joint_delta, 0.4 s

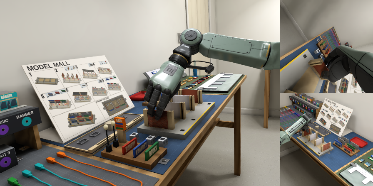R joints 9 10 97 36 -78 -90, 635 28 72, 42 -10 -90, 28 96 2, 15, tips 19 39 149, 30 74 150, 8 73 150, -13 48 77. Torso joints 756. Base. Camera 523 670 281, 24 -95 -21, -97 -23 -10

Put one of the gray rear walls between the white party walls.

R515516561475454577498t500501500i500498500m500499500r500500503 B500500500
